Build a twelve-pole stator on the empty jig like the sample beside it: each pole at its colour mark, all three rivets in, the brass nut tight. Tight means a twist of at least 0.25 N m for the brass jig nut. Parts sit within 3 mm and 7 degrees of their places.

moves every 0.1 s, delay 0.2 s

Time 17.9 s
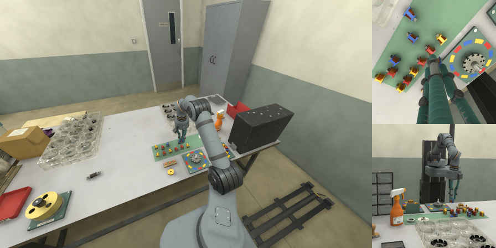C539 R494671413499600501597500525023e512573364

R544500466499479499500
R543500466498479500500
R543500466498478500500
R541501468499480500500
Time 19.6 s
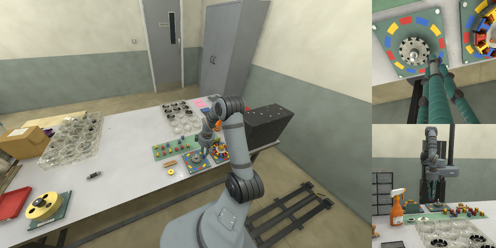C539 R530681384498600501563501577023e539561349

R499507500
R500507499
R500507499
R500508500
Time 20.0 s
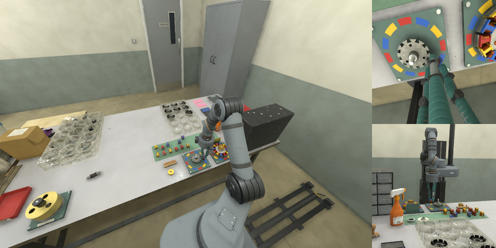C539 R530685384498600501563501578023e539563351

R500509500
hold
R500501500
hold
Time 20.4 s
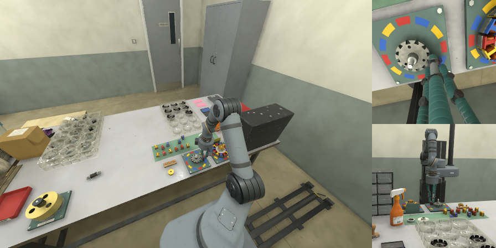C539 R530689384498600501563501578023e538566353

hold
R500500500500501500510
R500500500500500500508
hold
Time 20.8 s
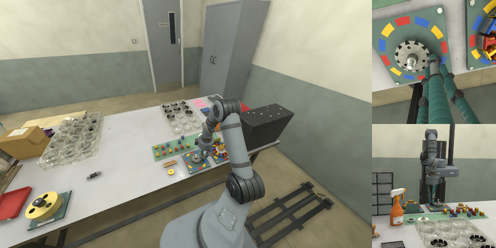C539 R530689384498600501563501578023e538566353

R500500500500500500500
R500499500
R500491500
R499482501500499500500
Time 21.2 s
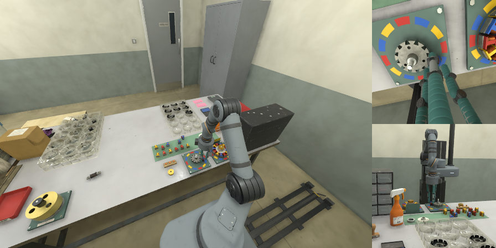C539 R530689384498600501563500578031e538566353

R493473507500495500500
R484471515500489499505
R473481527500481499500
R465493536500475499500
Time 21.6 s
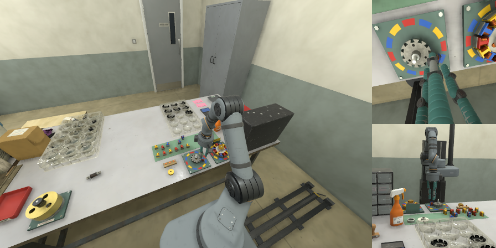C539 R528680387497600502559500581031e538562350

R461500540500473499500e474522523
R461501540500472499500
R461501539501472499500
R461501540501472499500
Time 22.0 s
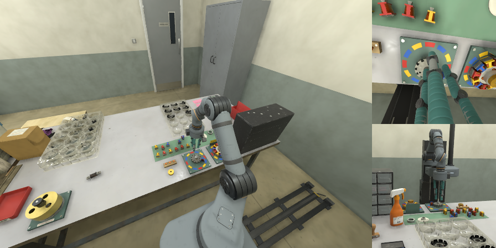C539 R514677401499600500527500596036e530566356

R460504540501473500500
R462508539501475500500
R466516536501480500500
R470523532501486500500
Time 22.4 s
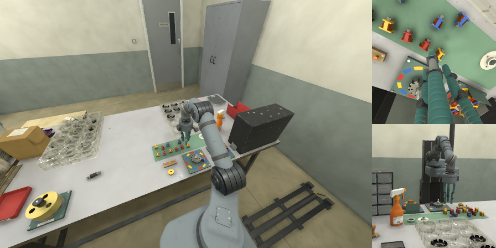C539 R495678420500600499482501598036e513582370

R478522524502491500500
R485516516502495500500
R493508509
hold
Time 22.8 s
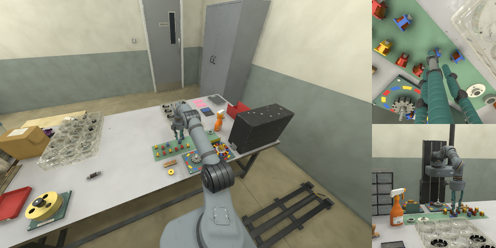C539 R486686429500600499468501595036e505595376

hold
hold
hold
hold
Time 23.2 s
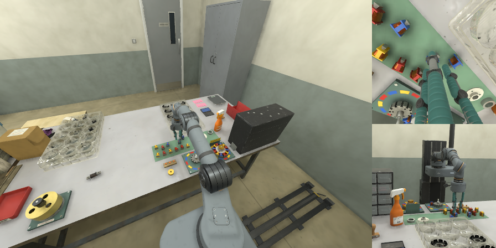C539 R485688431500600500467500594036e502599377

R500504500500499500500
R500508500
R500510500
R499508501
R499505500
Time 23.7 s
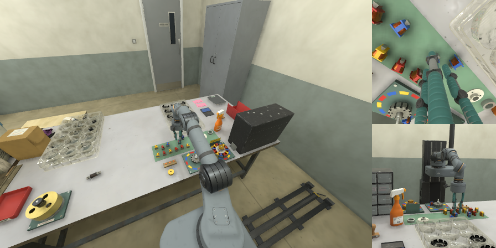C539 R485689431500600500466500594036e502600377

R500502500500500500464
hold
hold
hold
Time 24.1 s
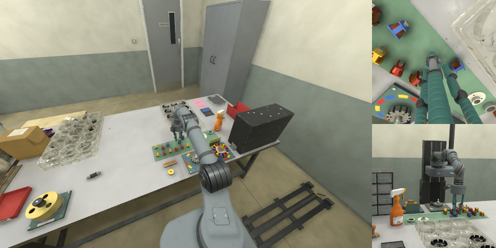C539 R485692431500600500466500594034e502602377

hold
hold
R500498500
R500491500
